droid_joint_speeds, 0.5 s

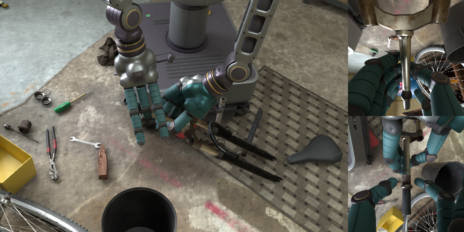R joints 29 69 -1 109 27 -11 -58, 538 -280 443, 13 16 -98, 99 0 14, 50, tips 0 -41 232, 37 160 210, 0 38 235, -37 165 206. L joints -11 101 -12 75 80 32 106, 547 -221 369, -11 -63 -77, 99 -16 -1, 0, tips 0 15 231, 37 -4 232, 0 -7 235, -37 -4 234. Torso joints 20. Camera 1372 -420 1402, -62 18 -76, 20 98 7

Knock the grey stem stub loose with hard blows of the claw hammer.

[0.00, 0.05, 0.00, -0.04, -0.01, 0.00, 0.01, 0.76, 0.000, 0.003, 0.000, 0.000, 0.000, 0.000, 0.000, -0.004, 0.000, 0.000, 0.000, 0.000, 0.00, 0.00, 0.00, 0.00, 0.00, 0.00, 0.00, 1.00, 0.000, 0.000, 0.000, 0.000, -0.003, 0.001, 0.000, 0.000, 0.000, 0.000, 0.002, -0.001, 0.000]
